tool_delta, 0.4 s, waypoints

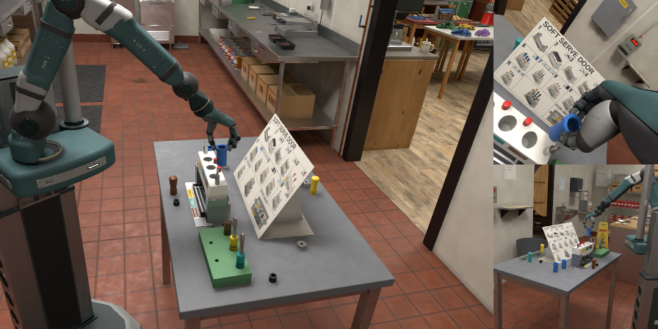R -37 594 1180, 2 100 0, 97 -2 24, 32, tips 15 23 124, 21 69 125, 4 71 125. Base. Camera 1714, 4 49 87, 100 -7 0

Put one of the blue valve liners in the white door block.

R523484543500501496485t501517496i499490498m500493498 B500500500
